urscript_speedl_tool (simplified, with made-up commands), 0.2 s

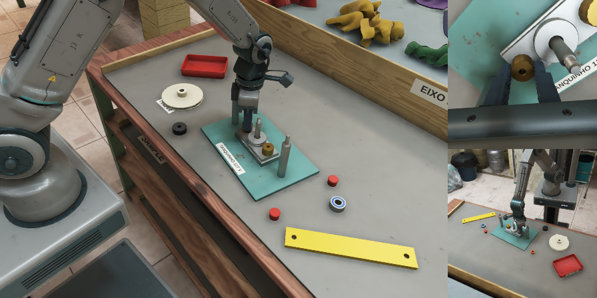R 65 587 699, 0 100 0, -13 1 -99, 28. Base. Camera 661, 0 70 71, 100 0 0

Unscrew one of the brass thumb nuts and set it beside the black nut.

speedl(in_tool([0.000, 0.000, 0.000, 0.00, 0.00, 0.00]), a=5)
rq_move(167)
set_base([0.000, 0.000, 0.00])
